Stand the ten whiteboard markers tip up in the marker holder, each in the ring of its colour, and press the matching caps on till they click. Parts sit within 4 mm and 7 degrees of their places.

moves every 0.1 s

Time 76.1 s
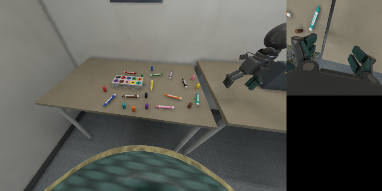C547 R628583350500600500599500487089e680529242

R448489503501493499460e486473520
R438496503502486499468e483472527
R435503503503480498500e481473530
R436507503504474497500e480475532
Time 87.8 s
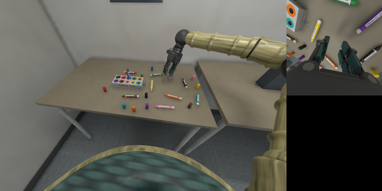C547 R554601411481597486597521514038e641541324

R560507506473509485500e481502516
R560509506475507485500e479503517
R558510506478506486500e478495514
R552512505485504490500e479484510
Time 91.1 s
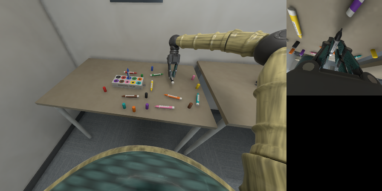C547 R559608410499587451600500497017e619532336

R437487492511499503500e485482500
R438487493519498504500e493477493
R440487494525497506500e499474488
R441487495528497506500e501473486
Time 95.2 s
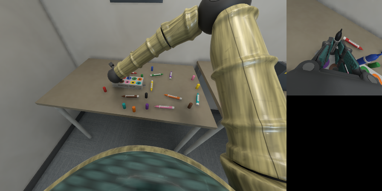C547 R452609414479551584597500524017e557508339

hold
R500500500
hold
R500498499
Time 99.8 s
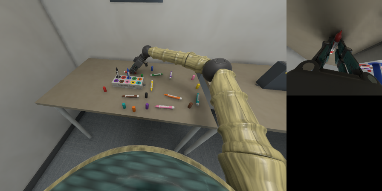C547 R478622448441580509487501401017e592565354

hold
R500499499
R499492497
R497482494501499499500
R494473489509494494500e502474496
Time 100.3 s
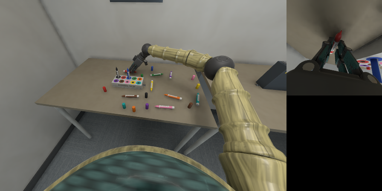C547 R477617446442581510488504401017e593562354

R492470484518489489500e504463493
R491472483524485485500e500454491
R492475484526482481500e494451490
R493478485525481479500e489453490
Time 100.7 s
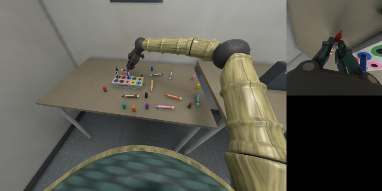C547 R474606439458586528516538409017e593544350

R493479485524481478500e485451488
R492479484523481476500e480451487
R492478483522481475500e476452486
R492479483521482473500e472454484
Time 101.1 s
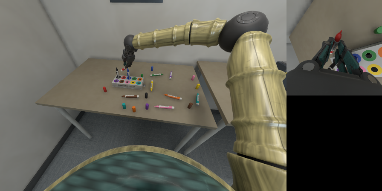C547 R471597432477584549556552436017e585523345

R492480482520482472500e468456483
R490482481518483471500e464458482
R490485480516484470500e460460481
R489491478515485469500e455464480
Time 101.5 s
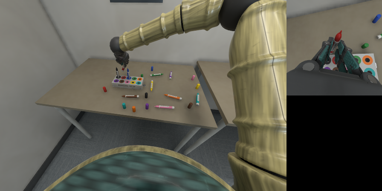C547 R467590424497574568588534467017e571505337

R489497476514486468500e451469480
R489507476511488472500
R489514478508492478500
R492517484504496487500
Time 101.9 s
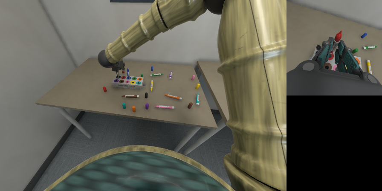C547 R462593414511560579599502485017e551495330

R495515489501499495500
R498508495500500499500
R500503498
R499500499
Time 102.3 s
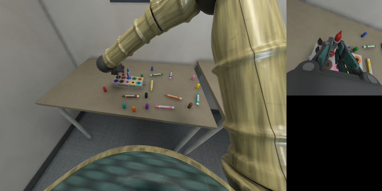C547 R462597412512560579599499485017e547495329

hold
hold
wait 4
R500502499501500501500
R501505498
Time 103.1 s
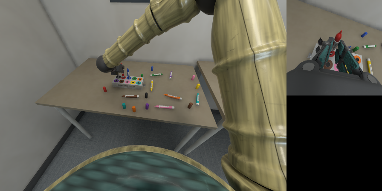C547 R461597412512559580599500485017e547495329

R501509499
R500513500e499508506
R500517500e498510508
R500520500e496510507
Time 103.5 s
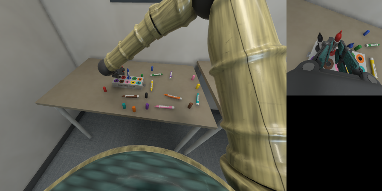C547 R462602412512559580599500485017e546498331

R500516500e496508505
R500512499
R500506499
hold
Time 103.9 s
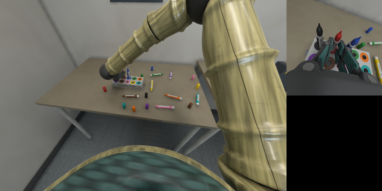C547 R462608412512559580599500485017e544500333

hold
R500500500500499500513
hold
hold
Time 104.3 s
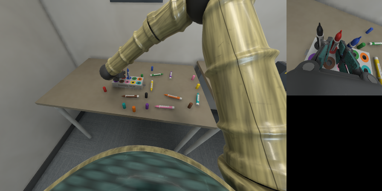C547 R462608412511559580599500486028e544500333

hold
R499496497
R499490490
R502481482
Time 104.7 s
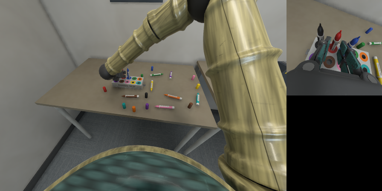C547 R461606410511559580599500486030e545499332

R508472475e514477484
R522471478500501500508e526476483
R539476490e539479485
R552487505498500500500e548487490
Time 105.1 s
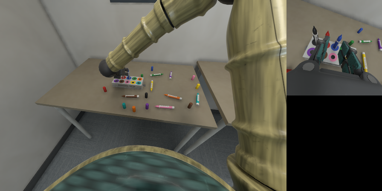C547 R471595402511559580599501485038e555489325

R559497517497500501500e553496495
R559504522491501502500e558505499
R556507524483501504500e562512501
R554508524477501506500e563519503
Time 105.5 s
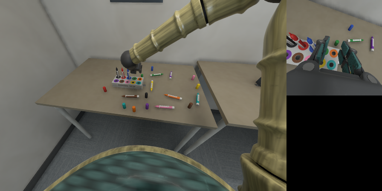C547 R495595411510570571599502485038e580490324

R553508524474502507500e561528506
R552508523473502506500e556536510
R552508523472502506500e549542513
R552508523472502506500e538545515
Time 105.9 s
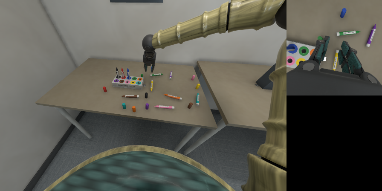C547 R518599421504593538598504481038e604505328

R551508523473501506500e527545516
R551508523473501506500e515544519
R552508523472502505500e504543521
R550509522473502504500e492542524
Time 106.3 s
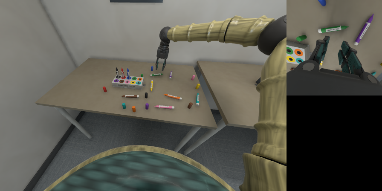C547 R541602431495600497597504476038e612524336

R548510521475502504500e484542526
R545511520479501503500e478538525
R541513519485501501500e479534520
R533514515491501500500e484528515
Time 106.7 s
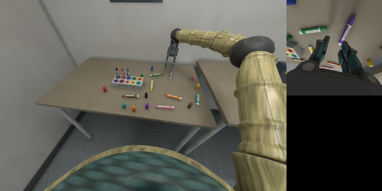C547 R561607440488593466596502473038e605541346

R522514510496500499500
R512510505
R503505502
hold
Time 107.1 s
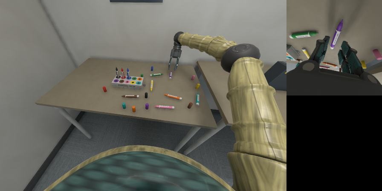C547 R568611443488592462596501473038e603547348

hold
hold
hold
hold
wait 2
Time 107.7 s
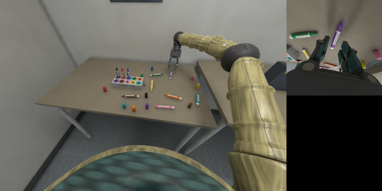C547 R568611443489592463596501473038e603547348

R501509499
R501518499
R501523499
R500521499
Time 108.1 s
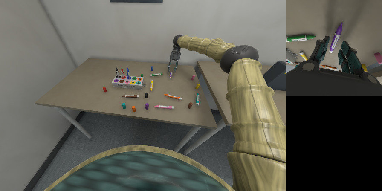C547 R568618443489592463596500473038e603549348

R499516499
R500510500501501499462
hold
R500500500500500500500
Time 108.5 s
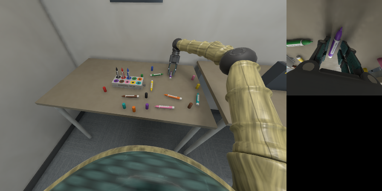C547 R568623443490592463596500472024e604551349

hold
hold
hold
R499498500
R495491498e502497498
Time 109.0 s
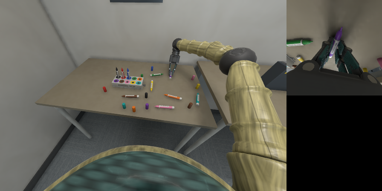C547 R568623443489592463596500473017e603551349

R489482494e503491497
R473476486e503481494
R457474478e501476494
R447476473e498476495
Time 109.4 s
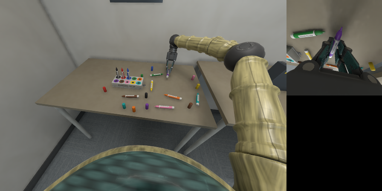C547 R557614437490593463596500473017e605544347

R442480471e496478494
R440483471504499502500e498476493
R440485471509498503500e503474489
R442486471518496504500e511469483
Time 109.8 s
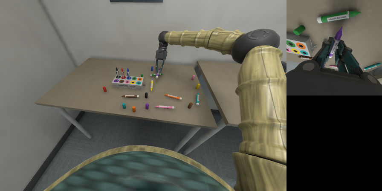C547 R532606424489595469597503475017e604533343

R444486473526494505500e516465478
R445486475531492505500e514462476
R446486476532491504500e506461477
R445486475533491503500e494458478
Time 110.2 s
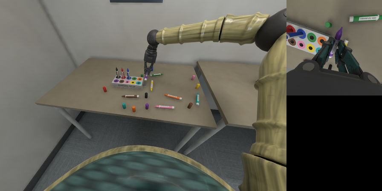C547 R509601414485598510598516490017e608517334

R447486476532492502500e482454478
R450487477530493501500e470452479
R452488478529493500500e460453480
R454489479528494499500e454460484
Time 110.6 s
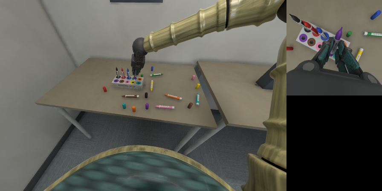C547 R488595404481584550598517508017e596497325

R456490480527495498500e447465486
R455492482527495497500
R448494485528495496500
R444499490529496497500
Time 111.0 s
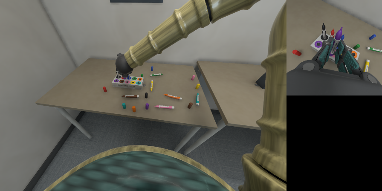C547 R468592396479559578598507521017e573487323

R449509503523497498500
R461517514515498499500
R478518518
R491514515503500500500
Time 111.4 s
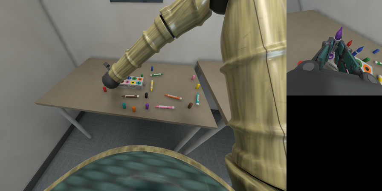C547 R451596399477540589597500524017e553496330

R498507508
hold
hold
hold
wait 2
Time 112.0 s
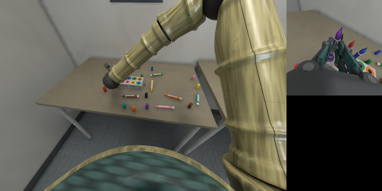C547 R450599402478539590597500524017e552498332

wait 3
R500501499
R500503498
R500507499
R500512500
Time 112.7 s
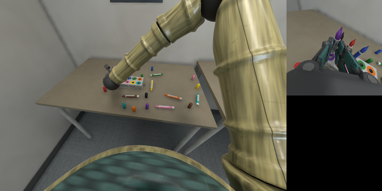C547 R450601401478538590597500524017e551499333

R500517500
R500519500501500500500
R500516500
R500512500
